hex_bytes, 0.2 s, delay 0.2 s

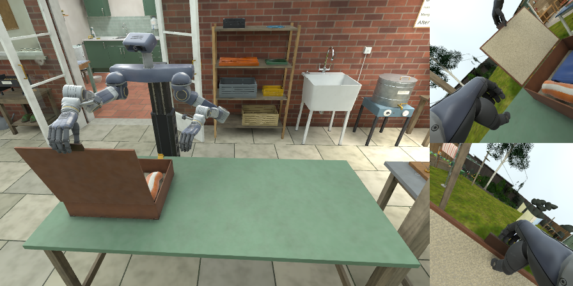R -539 458 733, 8 92 -37, 4 -38 -92, 46, tips 15 16 125, 21 77 125, 4 77 126, -12 78 122, -28 80 109. L -165 661 1032, -13 88 -45, 43 46 78, 30, tips 15 -24 124, 21 -70 125, 4 -69 125, -12 -70 121, -27 -72 109. Base. Camera 1744, -1 52 85, 100 2 0

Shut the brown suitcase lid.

8008008008008008008C17FE81C8008007F08018007E88008007E98008007DA800800800800800800800AED800800800800800800800800800800800800800800800800800800
